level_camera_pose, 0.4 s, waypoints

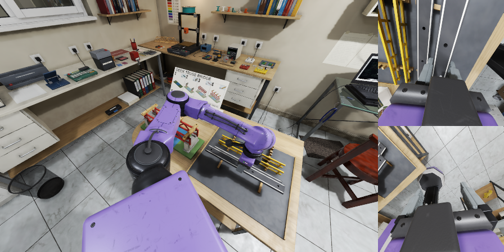R 427 306 -143, 0 100 0, 46 0 -89, 94. L 243 551 264, 1 100 0, -57 1 -82, 39. Head 62 47. Camera 649, 0 73 68, 100 0 0
R607577214500600500546500411094 L561638316501600500443501418039 E500500

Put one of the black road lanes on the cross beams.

R607576214 L538614334500600500443500418029 E499500
